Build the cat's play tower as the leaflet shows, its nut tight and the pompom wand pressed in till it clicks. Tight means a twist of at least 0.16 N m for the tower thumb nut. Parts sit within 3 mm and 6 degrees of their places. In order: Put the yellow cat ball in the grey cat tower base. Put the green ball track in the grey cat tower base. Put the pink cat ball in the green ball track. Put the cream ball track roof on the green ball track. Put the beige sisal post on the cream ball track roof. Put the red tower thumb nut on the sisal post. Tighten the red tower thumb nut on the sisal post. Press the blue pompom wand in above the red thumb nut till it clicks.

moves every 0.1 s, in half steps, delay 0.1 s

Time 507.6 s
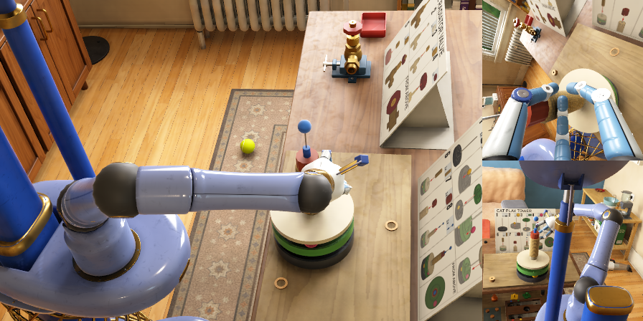C546 R512765492516565575490576436015t500484647i513508647m487508646e429703433

hold
R504500501
R506502499m490496502
R506500501
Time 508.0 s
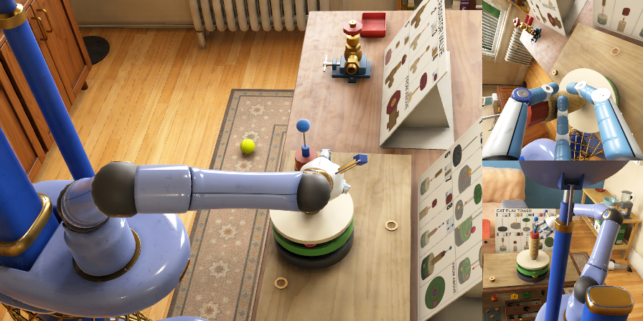C546 R512764492516565575491576436015t500484647i513508647m487508647e429703433

hold
hold
R506500499
R510500498502498500500
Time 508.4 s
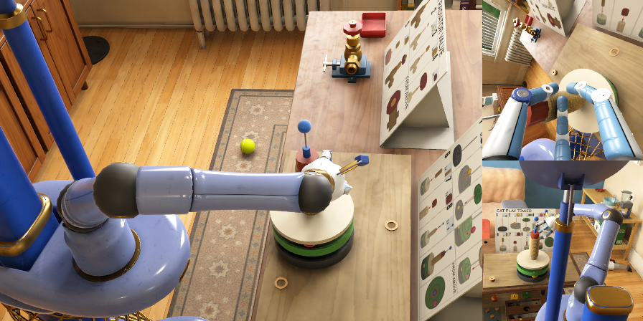C546 R512765492516565575491576436016t500484647i513508647m486508647e429703433

R514498502502486500500m493497501
R519498505502474500500
R520498511500468500500m496497500e522520497
R516500514500466500500m498498500
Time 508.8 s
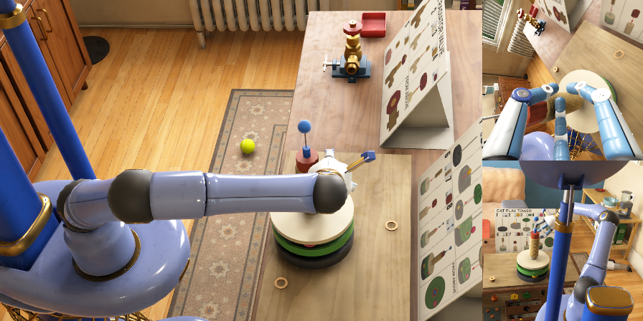C546 R514764492506564577499577436018t500484647i513508647m481506648e435708433

R514500514502466500500m499498500
R515500516502466502500m500498500e525518514
R510500513500470502500m501498500e518516509
R506500511500476500500m502499499e505502505
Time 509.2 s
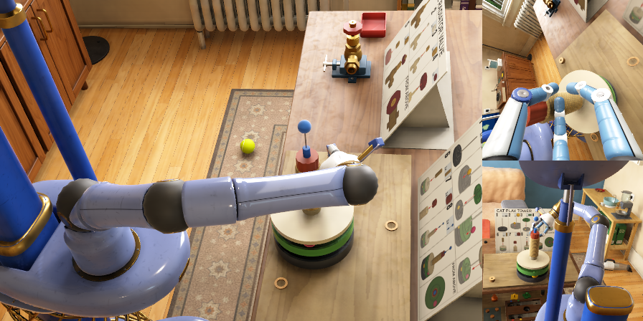C546 R515764496486564576515577438018t500484647i513508647m481504648e446719436

R503500508m502500499
R505500503500496500500m502501499
Rm502501500
Rm501502500
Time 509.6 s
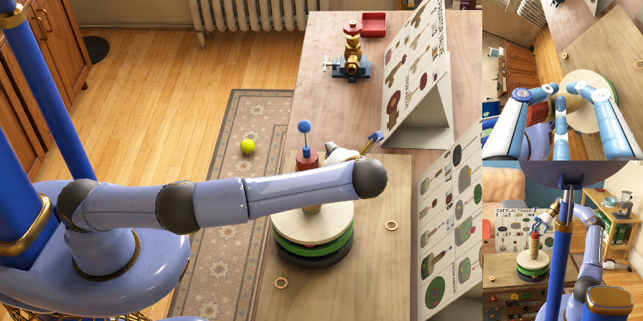C546 R514764497480564574520577439015t500484647i513508647m485505646e451723438

Rm501503501
Rm501502500
hold
R506500499
R504500499
hold
